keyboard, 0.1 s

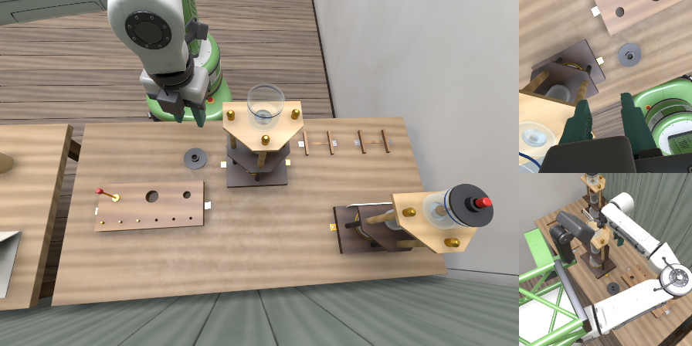R -112 421 256, 0 100 0, -98 0 20, 34. Base. Camera 1541, 6 95 31, 100 -7 0

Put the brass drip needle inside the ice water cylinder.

> a20 f13 s6
